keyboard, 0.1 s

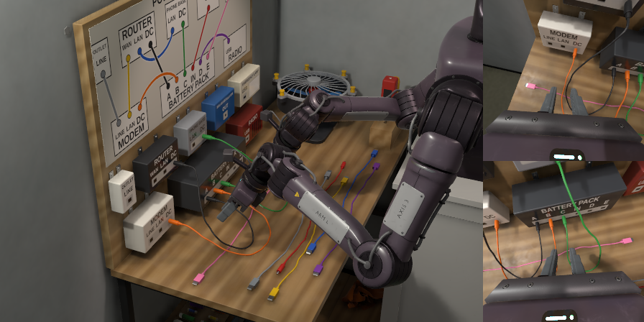R 42 949 1568, -48 82 30, 54 1 84, 24. L -48 949 1378, -56 81 17, 29 0 96, 27. Base. Camera 1085, 0 50 86, 100 1 0

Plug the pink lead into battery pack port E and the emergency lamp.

R> d7 r1 w9 e4 z3 L> a1 s6 q4
